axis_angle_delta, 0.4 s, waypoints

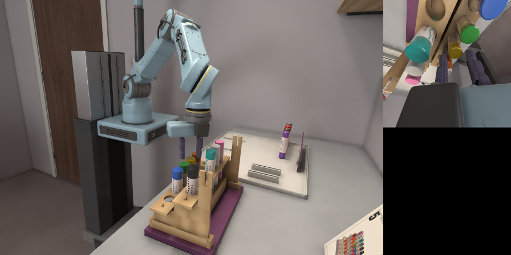R 547 -375 145, 1 0 -100, -77 -64 -1, 34. Base. Camera 768 -894 382, -40 87 -28, 90 43 4

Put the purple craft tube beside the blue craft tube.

position: 2.9 13.5 2.5; rotation: 0.03 -0.01 -1.00 11.6; gripper: 3.5
base: 0.0 0.0 0.0
